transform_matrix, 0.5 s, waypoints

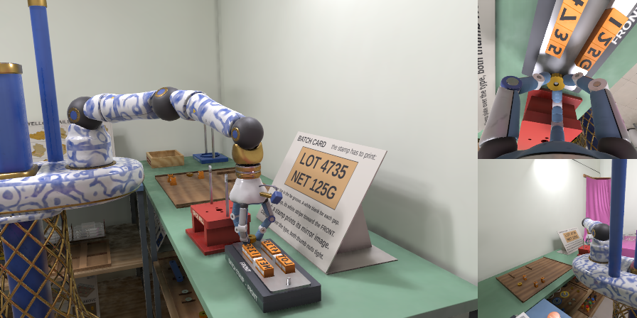R 413 -540 57, -1 0 -100, -99 12 1, 22, tips 0 -20 144, 13 11 144, -17 9 144. Base. Camera 96 -1410 422, 32 93 -18, 94 -33 -3
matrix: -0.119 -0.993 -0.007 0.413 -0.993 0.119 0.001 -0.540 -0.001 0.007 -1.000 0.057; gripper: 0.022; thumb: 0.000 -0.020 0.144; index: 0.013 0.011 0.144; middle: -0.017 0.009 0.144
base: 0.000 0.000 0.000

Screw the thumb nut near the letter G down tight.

matrix: -0.244 -0.970 -0.006 0.415 -0.970 0.244 -0.007 -0.541 0.008 0.005 -1.000 0.058; gripper: 0.018
